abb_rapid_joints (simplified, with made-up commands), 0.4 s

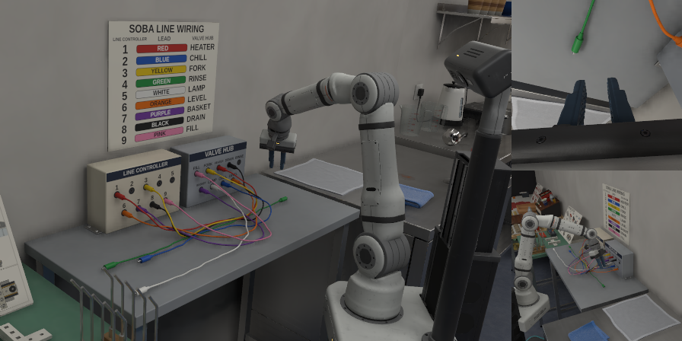R joints 54 10 104 -20 52 58, 317 -453 134, -6 -38 -92, 98 -19 1, 23. Torso joints 370. Base. Camera 436 1271 681, -3 -95 -32, -100 0 9
MoveAbsJ [53.7,9.7,104.4,-20.5,51.7,58.1], v10, fine, tool0;
g_MoveTo 23.4;
Set_torso [369.5];
Set_base [0.0,0.0,0.0];

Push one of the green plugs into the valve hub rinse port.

MoveAbsJ [55.0,14.5,107.6,-27.4,49.9,79.5], v200, fine, tool0;
Set_base [0.0,-0.1,0.0];
